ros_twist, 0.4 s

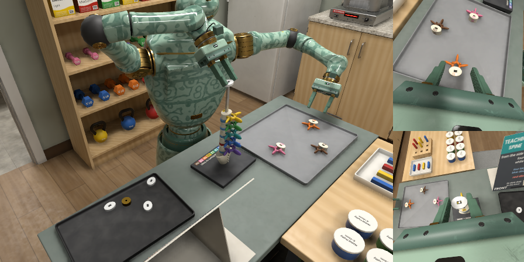R 507 -40 1105, 63 28 -73, 40 -92 -1, 37. L 435 457 839, 31 -61 -73, -89 -45 0, 60. Base. Camera 1227 -463 1503, -75 32 -58, 40 91 -1

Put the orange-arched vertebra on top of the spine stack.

right_twist: {linear: {x: 0.001, y: -0.002, z: -0.112}, angular: {x: 0.00, y: 0.00, z: 0.00}}
right_gripper: {position: 0.027}
left_twist: {linear: {x: 0.009, y: -0.018, z: -0.095}, angular: {x: 0.00, y: 0.01, z: 0.05}}
left_gripper: {position: 0.060}
cmd_vel: {linear: {x: 0.000, y: 0.000}, angular: {z: 0.000}}
